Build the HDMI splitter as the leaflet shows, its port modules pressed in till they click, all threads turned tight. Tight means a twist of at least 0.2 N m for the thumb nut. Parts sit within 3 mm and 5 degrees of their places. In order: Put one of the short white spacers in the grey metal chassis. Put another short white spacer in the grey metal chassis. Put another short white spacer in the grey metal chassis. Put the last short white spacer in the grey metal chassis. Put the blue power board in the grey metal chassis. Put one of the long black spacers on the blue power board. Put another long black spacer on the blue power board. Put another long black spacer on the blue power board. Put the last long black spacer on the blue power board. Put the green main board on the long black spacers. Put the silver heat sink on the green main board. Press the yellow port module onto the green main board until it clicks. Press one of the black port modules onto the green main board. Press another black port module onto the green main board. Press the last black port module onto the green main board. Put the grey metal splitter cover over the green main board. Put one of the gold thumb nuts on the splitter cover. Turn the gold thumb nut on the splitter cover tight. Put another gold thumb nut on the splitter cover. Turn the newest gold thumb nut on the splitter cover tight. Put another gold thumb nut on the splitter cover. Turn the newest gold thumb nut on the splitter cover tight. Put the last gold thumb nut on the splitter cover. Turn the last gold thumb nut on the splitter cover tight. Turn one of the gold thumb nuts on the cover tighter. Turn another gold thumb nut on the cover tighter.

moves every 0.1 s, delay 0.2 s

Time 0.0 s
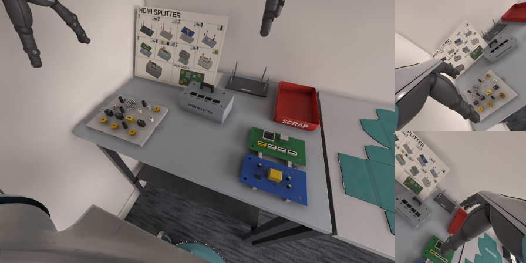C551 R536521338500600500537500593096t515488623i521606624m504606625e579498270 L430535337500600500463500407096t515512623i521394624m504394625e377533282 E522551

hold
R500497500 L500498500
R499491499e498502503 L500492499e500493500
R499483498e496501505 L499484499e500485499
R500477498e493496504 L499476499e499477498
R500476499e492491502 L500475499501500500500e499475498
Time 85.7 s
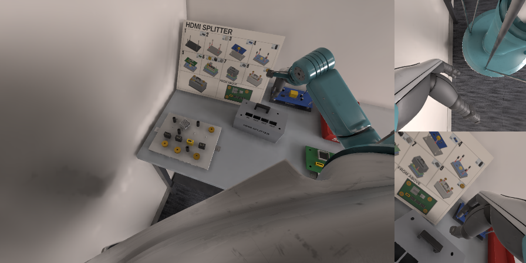C557 R575607366494600504534499594015t515526624i515568625m506544574e605585282 L451705190531570436528429435096t515512623i521394624m504394625e454595165 E474557

R447503481500499502500t500510498i501490498m500500498
R446505483t500499500i500499500m500500501
R446507485500500502500t501506499i501495499m500500499
R446509487500500502500t500495502i499507502m500500502e465513511
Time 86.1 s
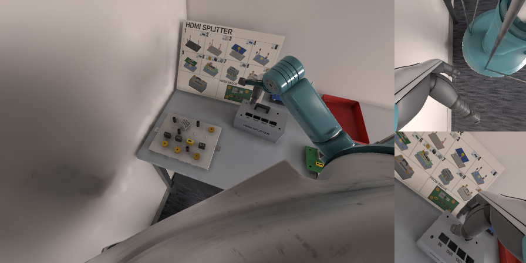C557 R553607357492600504534499594007t515531623i516562624m506544573e596591285 L451705190531570436528429435096t515512623i521394624m504394625e454595165 E474557

R446511488500500502500e464511509
R447514491
R448516493500500502500
R453516495
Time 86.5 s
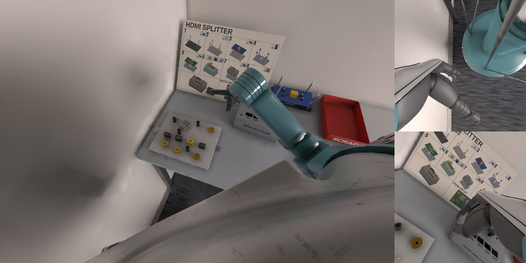C557 R530611351489599504534499594007t516531624i516563625m506543574e581597290 L451705190531570436528429435096t515512623i521394624m504394625e454595165 E474557

R460515497500499502500
R472512499
R482509500
R491504500
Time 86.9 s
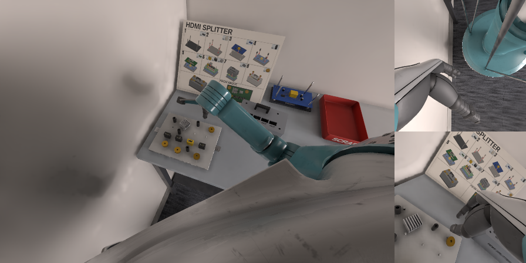C557 R512617349488599504534500594010t515529625i515565626m506544574e566601290 L452705190531570436528429435096t515512623i521394624m504394625e454595165 E474557

hold
hold
hold
hold
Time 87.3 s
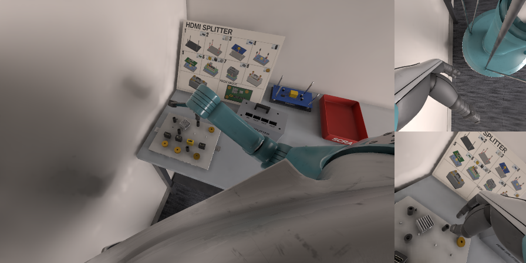C557 R505620349487599504533500594010t515529625i515565626m506544574e562601290 L452705190531570436528429435096t515512623i521394624m504394625e454595165 E474557

R498509500t500499500
R497519500
R496526499501500500500
R497527499e505503493
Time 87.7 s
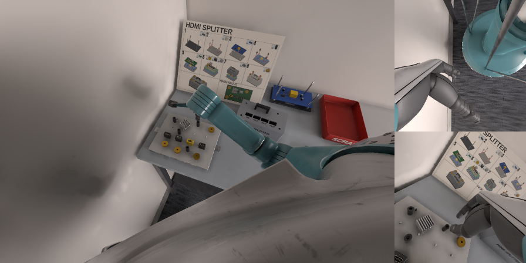C557 R505621349487599504533500594010t515529625i515565626m506544574e562601290 L451705190531570436528429435096t515512623i521394624m504394625e454595165 E474557

R499523499
R500516501
R500509500
hold
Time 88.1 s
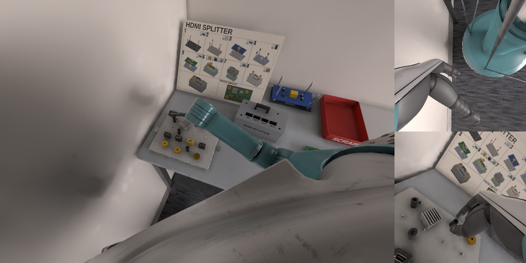C557 R504631348487599505534500594011t515528625i515565626m506544574e563602287 L452705190531570436528429435096t515512623i521394624m504394625e454595165 E474557

hold
hold
Rt500506500i500495500
hold
Rt500506500i501494500
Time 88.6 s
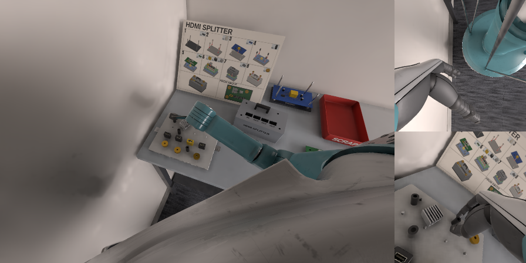C557 R503634348487599505533500594011t515528625i515565626m506544574e564603286 L451705190531570436528429435096t515512623i521394624m504394625e454595165 E474557

Rt500505500i501494500
Rt500501500i500497500
Rt500505498i500495498m500500499
Rt501509497i501492497m500500497
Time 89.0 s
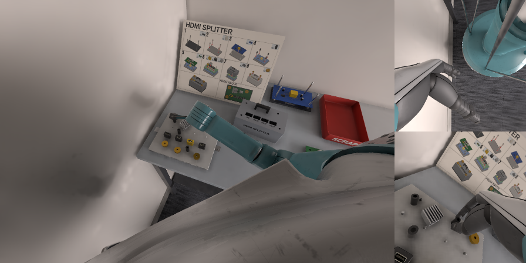C557 R504634348487599505533500594003t515534625i516560626m506544574e564603286 L451705190531570436528429435096t515512623i521394624m504394625e454595165 E474557

Rt501510496i502491496
R500495500t501510497i502490497m500500497
R500485500t500506498i501494498m500500497
R506474499t500504499i500495499m500500497
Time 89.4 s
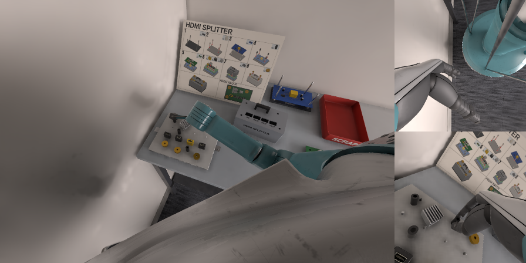C557 R504634348487599505533500594001t516535624i516558625m506544572e564603286 L451705190531570436528429435096t515512623i521394624m504394625e454595165 E474557

R516466497m500500497
R529464500m500500497
R539467505t501506499e527491509
R546473512t501507498i501494498m500500498
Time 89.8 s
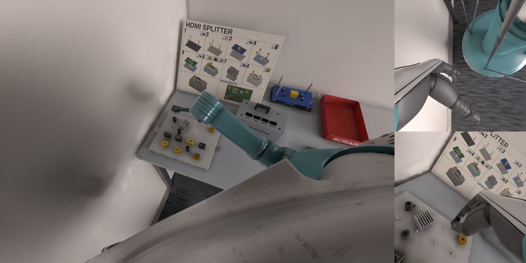C557 R508622348486599505533499594002t515534624i516559626m506544568e565602288 L452705190531570436528429435096t515512623i521394624m504394625e454595165 E474557

R548479516t501506498i501495498
R549483519t500507498i501494498
R549486521t500508498i501492498m500500498
R549488523i501491497m500501498
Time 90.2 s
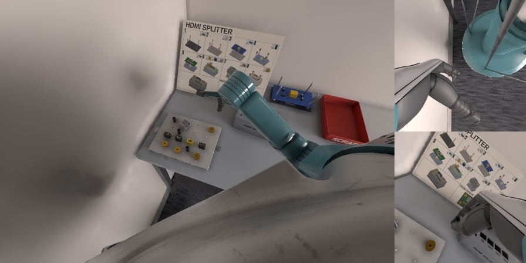C557 R527611353486599505533500594002t516535624i516559625m506544566e577598290 L451705190531570436528429435096t515512623i521394624m504394625e454595165 E474557

R549490524t501509498i502490497m500501498e531484500
R549492525t502511497i502490496m500501498e529483500
R549494526t501510497i501492497
R548495526t501510497i501491497
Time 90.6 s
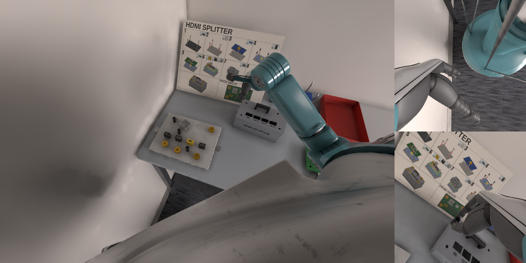C557 R548606363487599505533500594002t515535624i516558625m506545564e591592290 L451705190531570436528429435096t515512623i521394624m504394625e454595165 E474557

R548496527t501511497i501490497
R548497528
R547498529t501510497
R546499530
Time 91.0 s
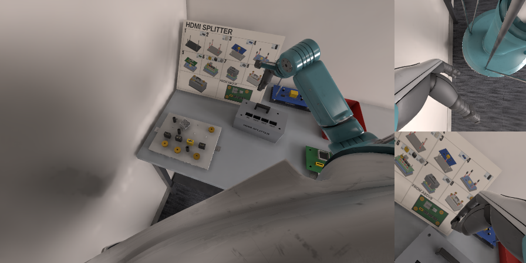C557 R568604374486599505533500594001t515535624i516558626m506545563e600586290 L451705190531570436528429435096t515512623i521394624m504394625e454595165 E474557

R546500531
R545502532
R543503534
R538505534
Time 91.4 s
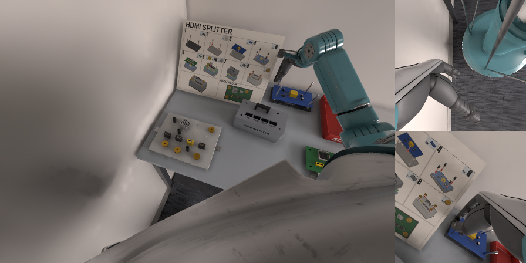C557 R588604387486599505533500594001t515536624i516558626m506545563e604580294 L451705190531570436528429435096t515512623i521394624m504394625e454595165 E474557

R529508532
R519510526
R508510518
R501508510500500499500
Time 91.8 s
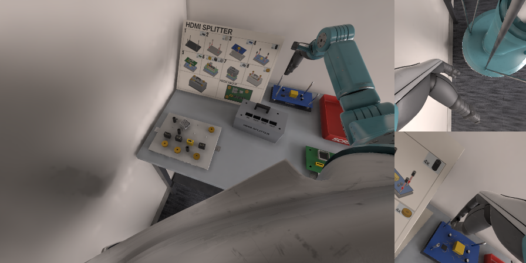C557 R602606399486599505533500594001t515536624i516558626m506545563e603573303 L451705190531570436528429435096t515512623i521394624m504394625e454595165 E474557

R499505504t501508497i502491497
Rt501505498i501494498
Rt501504499i501495499m500499501
Rm500499502
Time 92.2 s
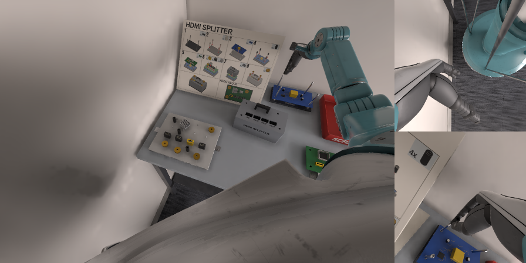C557 R604609404487599505533500594001t515535624i516558626m506545563e600571307 L451705190531570436528429435096t515512623i521394624m504394625e454595165 E474557

R500501500501500501500m500499503
R499503500502500501500
R499505500503500502500
R499506500
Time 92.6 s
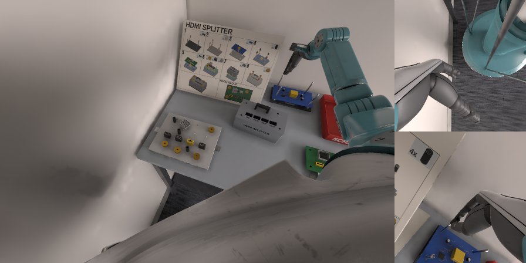C557 R604610404486599506533499594002t516534624i516558626m506544565e600572307 L452705190531570436528429435096t515512623i521394624m504394625e454595165 E474557

R499506500
R500506500
R500506500
R500506500
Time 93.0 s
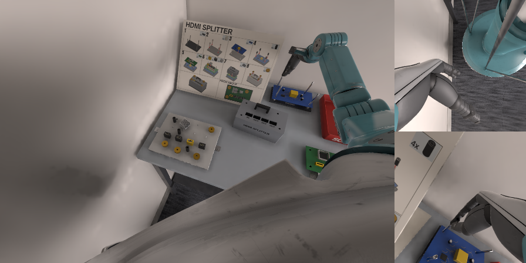C557 R603612404485599508533498594002t516534625i516558626m506544566e600573306 L451705190531570436528429435096t515512623i521394624m504394625e454595165 E474557

R500506500
R500506500
R500505500
R500503500
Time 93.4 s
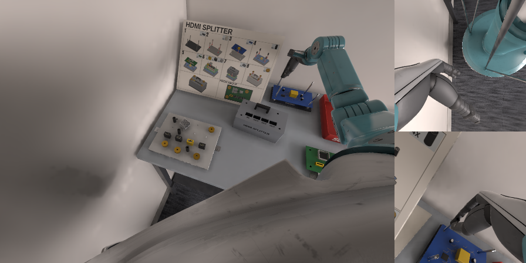C557 R603614405485599508533498594002t516534625i516558626m506544566e599574306 L451705190531570436528429435096t515512623i521394624m504394625e454595165 E474557

hold
hold
hold
R500507500
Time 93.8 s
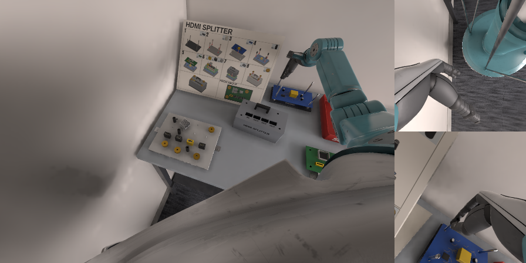C557 R603616404485599508533498594002t516534625i516558626m506544566e599574305 L451705190531570436528429435096t515512623i521394624m504394625e454595165 E474557

R500514500
R500521500
R500523500
R499521500
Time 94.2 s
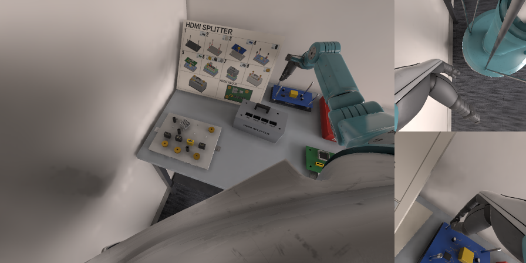C557 R603619405485599508533498594002t516534625i516558626m506544566e598575305 L451705190531570436528429435096t515512623i521394624m504394625e454595165 E474557

R500516500
R500512500
R500509500
R500505500
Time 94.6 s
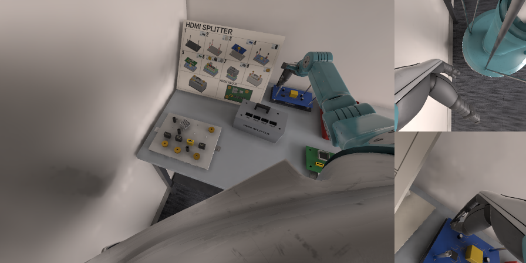C557 R603628404485599508533498594002t516534625i516558626m506544566e596577306 L451705190531570436528429435096t515512623i521394624m504394625e454595165 E474557

hold
hold
Rt500504499i500496498m500500501
Rt500501500i500499500m500500501
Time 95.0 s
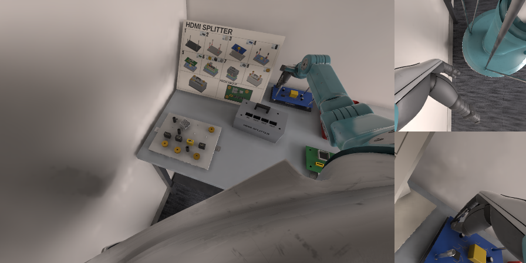C557 R603629405485599508533498594002t516534625i516558626m506544566e595577306 L451705190531570436528429435096t515512623i521394624m504394625e454595165 E474557

Rt500499500i500501500m500500499
Rt500499500i500501500m500500499
Rt500498500i500502500
Rt500497500i500503500
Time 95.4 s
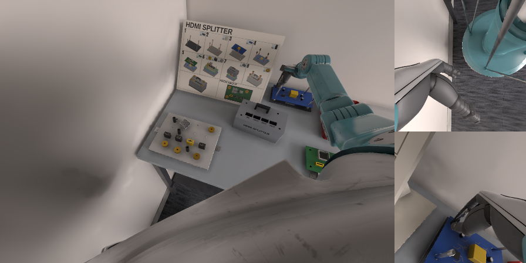C557 R603629405485599508533498594003t516533625i516560626m506544566e595577306 L451705190531570436528429435096t515512623i521394624m504394625e454595165 E474557

Rt500495500i499506500m500500501
Ri499506500m500499505
hold
Ri500501500m500500505
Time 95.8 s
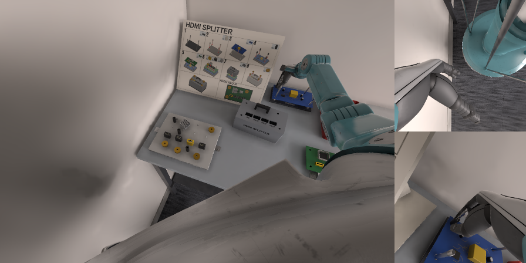C557 R603629405485599508533498594009t516530625i515564626m506544566e595577306 L451705190531570436528429435096t515512623i521394624m504394625e454595165 E474557

Ri500500499m500499503
Rm500500502
R500499500m500500502
R500491500
R500481500
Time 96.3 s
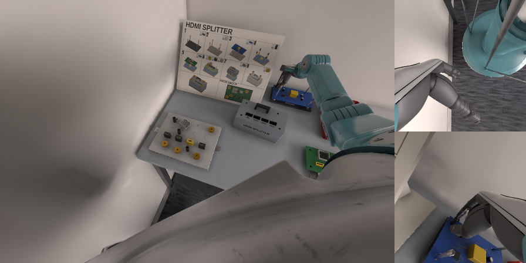C557 R603629405485599508533498594011t515528625i515566625m507543572e595577306 L451705190531570436528429435096t515512623i521394624m504394625e454595165 E474557

R500471500
R500465498
R498462492500498500500
R494464484500495500500
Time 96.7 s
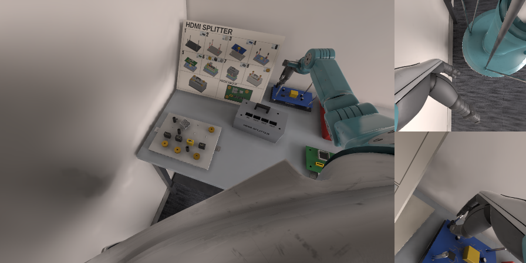C557 R603622405485599508533498594012t515528625i515566625m507543574e597576305 L451705190531570436528429435096t515512623i521394624m504394625e454595165 E474557

R484469475500492500500
R472475468500490500500
R463483466499490500500
R458488467499490500500e508505482
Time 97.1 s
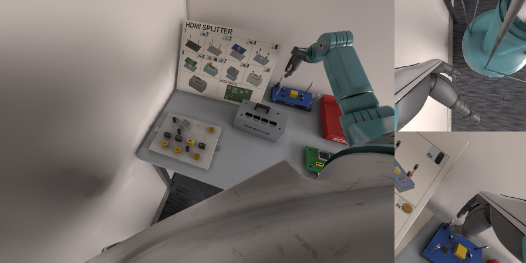C557 R600607398485599508528497596012t515528625i515566625m507543574e604575300 L451705190531570436528429435096t515512623i521394624m504394625e454595165 E474557

R455492469499489500500
R454494470499489501500
R453497472499489501500
R452499473499489500500
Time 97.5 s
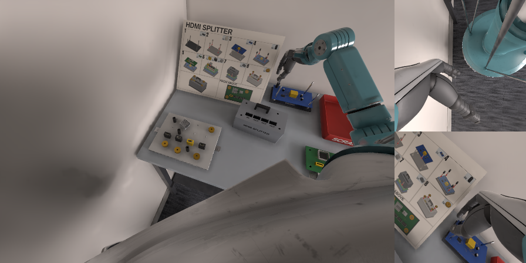C557 R584601384485599505513497599012t515528625i515566625m507543574e608577292 L451705190531570436528429435096t515512623i521394624m504394625e454595165 E474557

R452500473499489500500
R452501474499489500500
R451502475499489500500
R451503475499490500500
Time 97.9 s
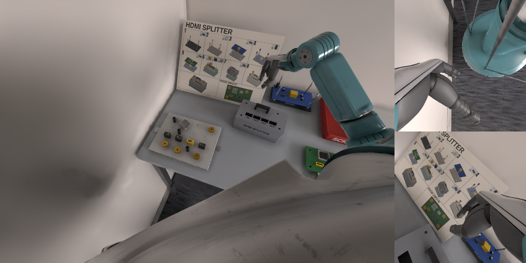C557 R566600374485599502499498600012t515528625i515566625m507543574e606581289 L451705190531570436528429435096t515512623i521394624m504394625e454595165 E474557

R451504476500490501500
R451506477500489501500
R451507478499489500500
R451508478499489500500
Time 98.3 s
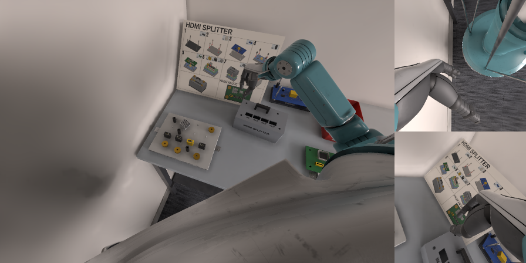C557 R543601362485599499482498598012t515528625i515566625m507543574e602584291 L451705190531570436528429435096t515512623i521394624m504394625e454595165 E474557

R451510479500490500500
R451512480500490500500
R450513481500489500500
R451515482499489500500
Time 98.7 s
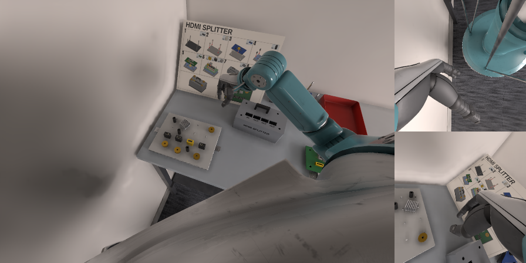C557 R522605352486599496467499595012t515528625i515566625m507543574e592589294 L451705190531570436528429435096t515512623i521394624m504394625e454595165 E474557

R451517484499489500500
R453519486500490500500
R458519488500491500500
R465518491500492500500
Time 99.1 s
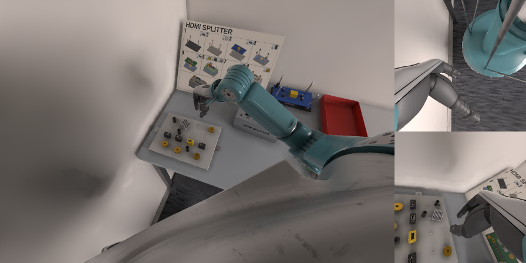C557 R502611345487599493453500588012t515528625i515566625m507543574e579594297 L451705190531570436528429435096t515512623i521394624m504394625e454595165 E474557

R475514494500495500500
R484509497500497501500
R492505498500498501500
hold
